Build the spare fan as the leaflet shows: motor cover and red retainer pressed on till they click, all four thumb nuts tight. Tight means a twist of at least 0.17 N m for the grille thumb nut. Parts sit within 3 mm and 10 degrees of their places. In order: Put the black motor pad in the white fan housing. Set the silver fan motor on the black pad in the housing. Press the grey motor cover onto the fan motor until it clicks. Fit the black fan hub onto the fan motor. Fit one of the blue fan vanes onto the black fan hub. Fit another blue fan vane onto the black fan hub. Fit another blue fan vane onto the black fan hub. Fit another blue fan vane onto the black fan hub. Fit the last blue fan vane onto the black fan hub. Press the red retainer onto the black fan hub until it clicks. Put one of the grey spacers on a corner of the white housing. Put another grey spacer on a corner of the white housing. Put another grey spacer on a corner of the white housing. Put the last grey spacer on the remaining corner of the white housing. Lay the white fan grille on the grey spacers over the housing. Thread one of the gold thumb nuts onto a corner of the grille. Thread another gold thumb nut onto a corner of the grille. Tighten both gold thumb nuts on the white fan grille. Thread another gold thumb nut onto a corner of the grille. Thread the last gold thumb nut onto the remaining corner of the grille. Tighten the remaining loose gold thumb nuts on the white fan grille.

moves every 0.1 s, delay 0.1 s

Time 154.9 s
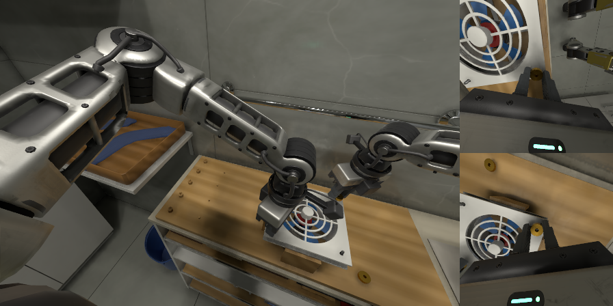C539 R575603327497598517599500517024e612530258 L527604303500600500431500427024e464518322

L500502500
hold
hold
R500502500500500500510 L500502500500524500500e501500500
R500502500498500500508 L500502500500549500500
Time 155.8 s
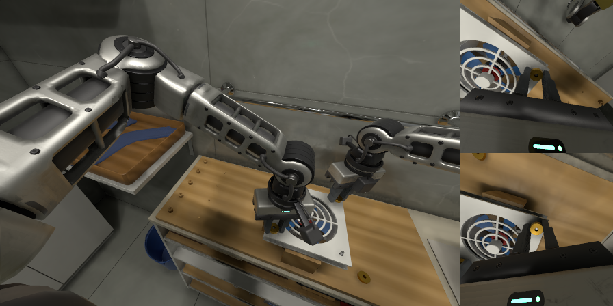C539 R576605326500600501599500516024e608530263 L527605303500600500400500508024e464520322

R500498499499509500500 L500502500500558500500e501503500
R500499500500520500500 L500502499500558500500
R500499501500535500500e498495502 L501502499500558500500
R499499500500548500500 L501502499500558500500
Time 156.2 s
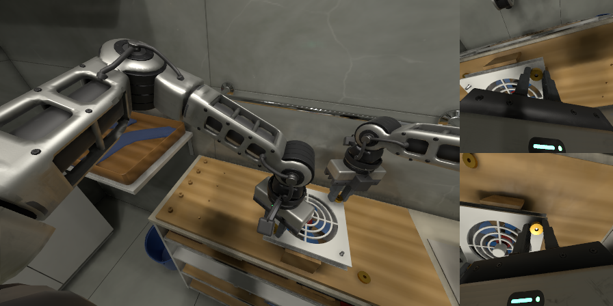C539 R576605326500600500600500495024e607530264 L527605304500600500441500581024e463521322

R499499500501554500500 L500502499499558500500
R499499500501555500500 L500501499499558500500
R499499500500555500500 L500501499500558500500
R499499500500555501500e498495501 L500501499500559500500e501500500
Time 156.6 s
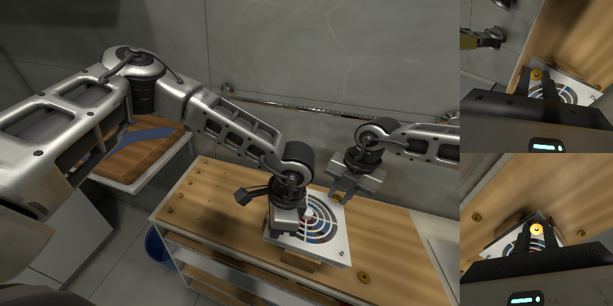C539 R576605326500600500565500424024e606529264 L527605304500600500523500597023e463523323

R500499500500555500500 L500501500500559500500
R500500500500555500500 L500501500500558500500
R500500500500555500500 L500501500500558500500
R500500500500555500500 L500501500500558500500
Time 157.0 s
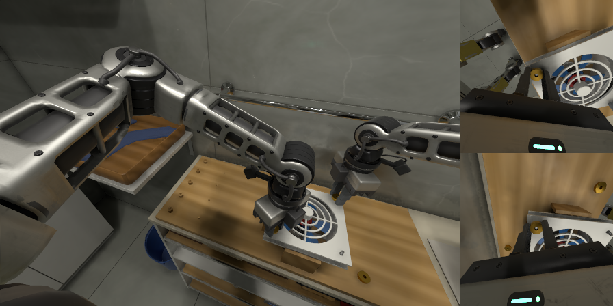C539 R576605326500600500488500401023e606527265 L527605303500600500589500545023e463523323

R500499500500555500500 L500502500500558500500
R500499500500555500500e498493501 L500502500500558500500
R500499501500555500500 L500502500500558500500
R500499501500555499500 L500502500500558500500e500499500
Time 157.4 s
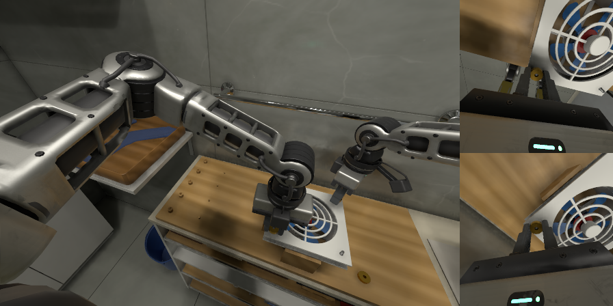C539 R576605326500600500419500441023e605526265 L527605304500600500592500461023e462525323

R500499501500555499500 L500502500500558500500
R500499501500555500500 L500502500500558500500
R500500501501555500500 L501502500500558500500
R500500501500555499500 L501502499500554500500
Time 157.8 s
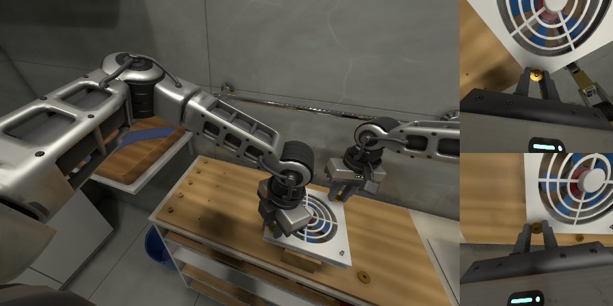C539 R576605326500600500402500520023e604524266 L527605304500600500530500404023e462525323

R500500500500555500500e496493503 L501502499500534500500
R500500500500555500500
R500500500500555500500
R500500500500555500500
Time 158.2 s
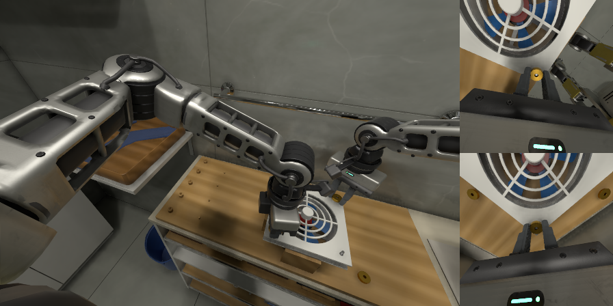C539 R576605326500600500449500586023e603522266 L527605304500600500490500401023e462526323

R500500500500555499500
R500500500500555500500
R500500500500555500500e495491502
R500500500500551500500
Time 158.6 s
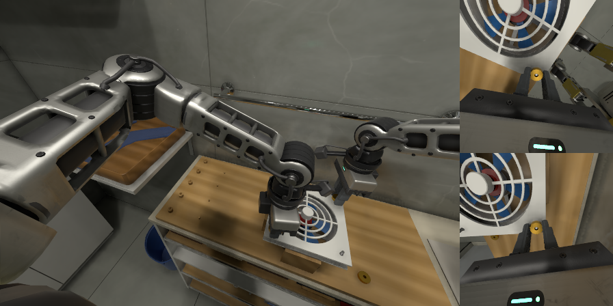C539 R576605326500600500529500596023e602520266 L527605304500600500490500401023e462526323

R500500500500532500500
hold
hold
R500500500500500500500
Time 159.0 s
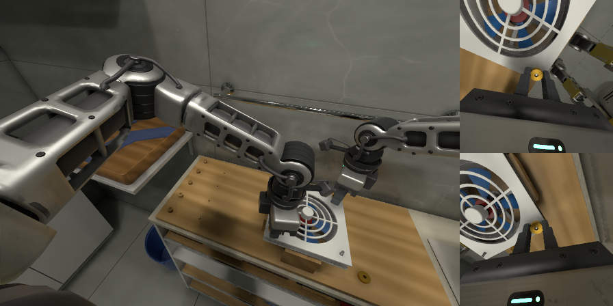C539 R576605326500600500563500578023e601517267 L527605304500600500490500401023e462526323

R500500500500500500510 L501502499500500500510
hold
hold
hold
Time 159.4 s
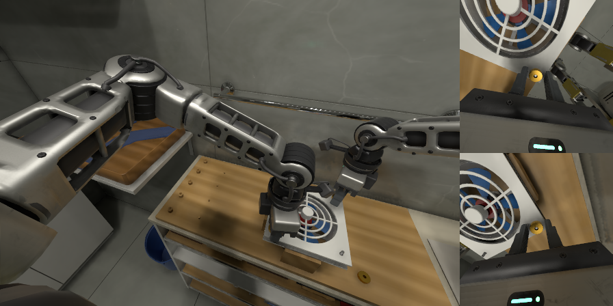C539 R576605326500600500563500578033e601517267 L527606303500600500489500401033e462526323

R500499500500496500500 L500499500500496500500
R500500500500476500500 L500499500500476500500
R500500500500454500500 L500499501500454500500e499496500
R500500500500444500500 L500499501500444500500
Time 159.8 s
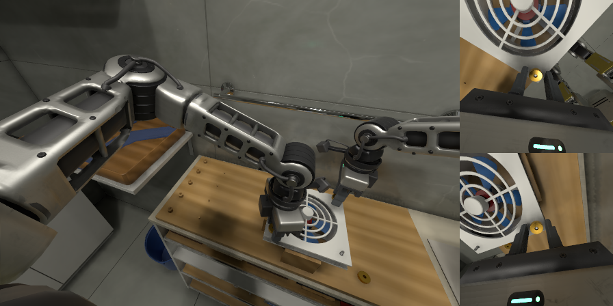C539 R575605326500600500542500591033e601518267 L527605303500600500514500401033e462526323

R500500500500442500500 L500499500500442500500
R501501500500442500500 L500500499500442500500
R501500500500442500500 L500500500500442500500e499496500
R500500500500441500500 L500500500500441500500
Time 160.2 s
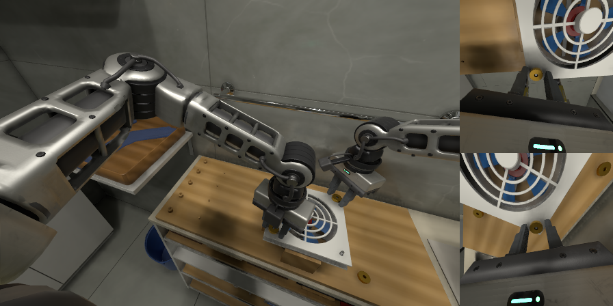C539 R576605326500600500457500590033e603521266 L527605303500600500585500447033e462525323

R499500500500441500500 L500499500500441500500
R500500500500442500500e501503500 L500499500500442500500
R500500501500442500500 L500500500500442499500
R500500501500442500500 L500500500500442500500e502497499
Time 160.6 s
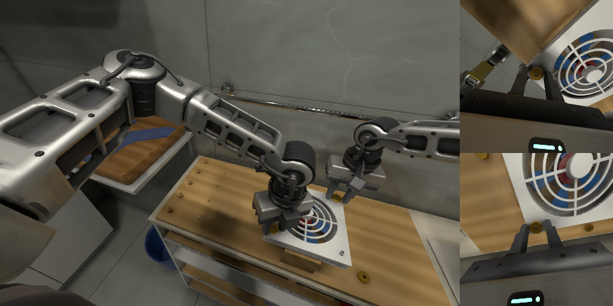C539 R576605326500600500403500524033e604524266 L527605303500600500595500532033e463524323

R500500500500442500500 L500500500500442500500
R500500500500442500500 L501499501501442500500
R500500500500442500500 L500500500500441500500
R500500500500442500500e501502499 L500500500500441500500e502495499
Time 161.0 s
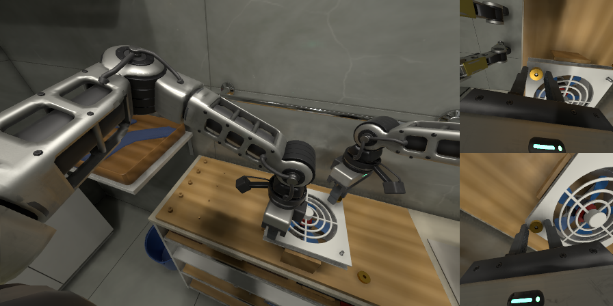C539 R575604327500600500419500441033e605526265 L527605304500600500536500593033e463523323

R500501499500441501500 L500500500500442500500
R500500500500441501500 L500500500500442500500
R500500500500442500500 L500500500500442500500
R500500500500442500500 L500500500500442500500
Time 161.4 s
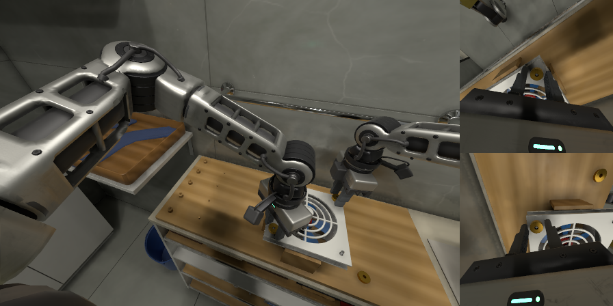C539 R575605326500600500494500400033e606527265 L527605304500600500451500587033e463522323

R500500500500442500500e500501500 L500500500500442500500e501494499
R501500500500442500500 L500500500500442500500
R500500500500442500500 L500500500500441500500
R500501500500442500500 L499500500500441500500
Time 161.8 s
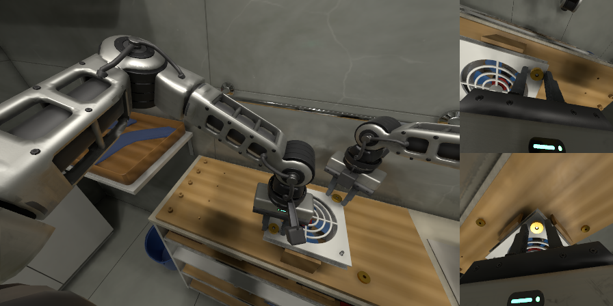C539 R576604326500600500573500432033e606528264 L527605304500600500402500518033e464520322

R499500500500443500500 L500500500500444500500
R500500500500454500500 L500500500500454500500e503494498
R500500500500467500486 L500500500500467500486
R500500500500482500500 L500500500500482500500
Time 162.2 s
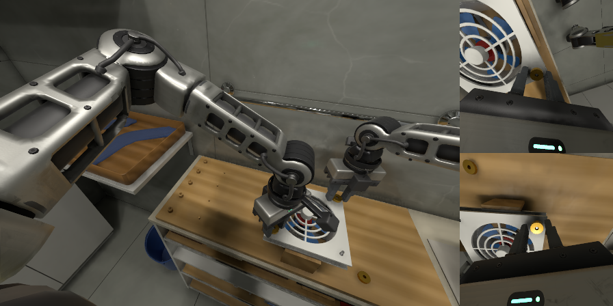C539 R575605326500600500600500500033e607530264 L527605304500600500416500445033e464518322

R500500500
hold
R500500500500502500500 L500500500500502500500
R500500500500509500500 L500500500500510500500
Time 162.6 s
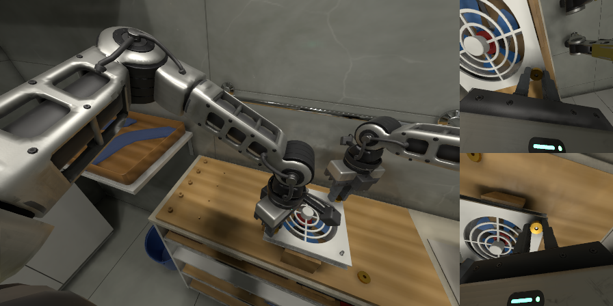C539 R576604326500600500599500510023e607531264 L527605304500600500422500437023e465517322

R500500500500520500500e499496501 L500500500500521500500
R500500500500536500500 L500500500500538500500
R499500500500549500500 L500500500500552500500
R499500500500555500500 L500500500500557500500
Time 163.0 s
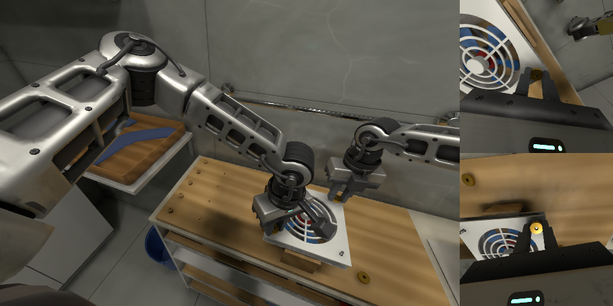C539 R576605326500600500595500470023e606530264 L527605304500600500403500476023e464519322

R499500500500556500500e498496502 L500500500500558500500
R499500500500555500500 L501500500500559500500
R499500500500555500500 L501500500500559500500
R499500500500556500500 L501500500500559500500e501502500
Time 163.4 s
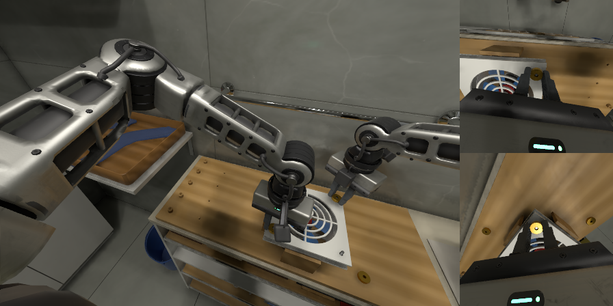C539 R576605326500600500542500409023e606528264 L527605304500600500419500559023e463521322

R499500501500556500500 L501500500500559500500
R499500501500556500500e498495501 L501500500500559500500
R499500501500556500500 L501500500500559499500
R499500501501556500500 L501500500500559499500
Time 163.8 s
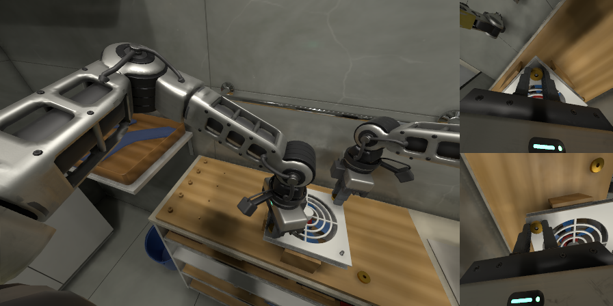C539 R576605326500600500459500409023e606527265 L527605304499600500495500600023e463522323

R499500501501556500500 L501500500500559500500
R499500501501556500500e498494501 L500500500500559500500e500500500
R499500501501556500500 L500500500500559500500
R499500501501556500500 L500500500500559500500
